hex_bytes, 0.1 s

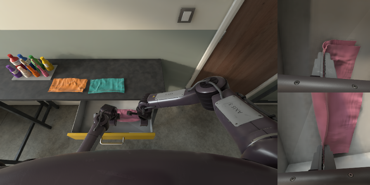R 31 809 289, 0 99 12, 0 -12 99, 3. L -161 809 290, 0 99 13, 0 -13 99, 2. Base. Head 0 57. Camera 1569, 0 84 54, 100 0 0

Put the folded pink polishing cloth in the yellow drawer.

7FF7C28277DC7F4800FD47F87C88277D87FE802F69800800800800800
